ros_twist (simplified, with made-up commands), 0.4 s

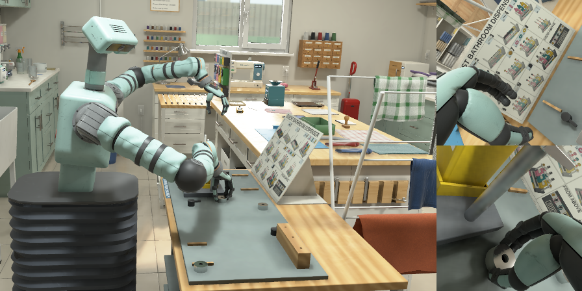R 475 -19 28, 0 0 -100, 87 50 0, 29, tips 13 18 104, 20 59 105, 6 60 105. L 500 317 274, 1 -1 -100, -94 34 -1, 41, tips 13 -13 104, 20 -66 106, 6 -66 105. Base. Camera 156 -1682 631, 17 96 -24, 99 -17 5

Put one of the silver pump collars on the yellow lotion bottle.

right_twist: {linear: {x: 0.001, y: 0.000, z: 0.061}, angular: {x: 0.00, y: 0.00, z: 0.00}}
right_gripper: {position: 0.013}
right_thumb: {thumb_x: 0.000, thumb_y: 0.003, thumb_z: -0.001}
right_index: {index_x: -0.001, index_y: -0.003, index_z: 0.000}
right_middle: {middle_x: -0.001, middle_y: -0.003, middle_z: -0.001}
left_twist: {linear: {x: 0.000, y: 0.000, z: 0.000}, angular: {x: 0.00, y: 0.00, z: 0.00}}
left_gripper: {position: 0.041}
left_thumb: {thumb_x: 0.000, thumb_y: 0.000, thumb_z: 0.000}
left_index: {index_x: 0.000, index_y: 0.000, index_z: 0.000}
left_middle: {middle_x: 0.000, middle_y: 0.000, middle_z: 0.000}
cmd_vel: {linear: {x: 0.000, y: 0.000}, angular: {z: 0.000}}
